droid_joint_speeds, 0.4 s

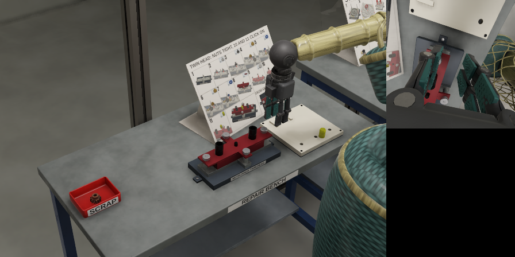R joints 124 58 62 126 -75 -81 -21, 579 -236 146, 0 0 -100, -99 11 0, 38. Torso joints 612. Base. Camera -318 967 1211, 59 -54 -60, -68 -73 0

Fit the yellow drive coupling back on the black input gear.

[0.15, 0.50, -0.08, 0.17, -0.09, -0.23, -0.25, 0.67, -0.002, 0.000, 0.000, 0.000]
